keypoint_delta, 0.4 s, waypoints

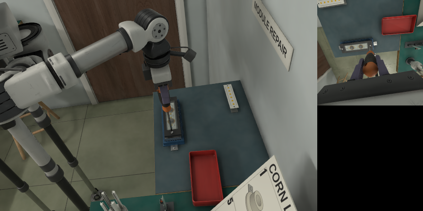R -69 539 587, 0 100 1, 13 1 -99, 33. Camera 759, -11 70 71, 99 16 0

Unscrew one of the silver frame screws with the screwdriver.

R500500500538500477461499522
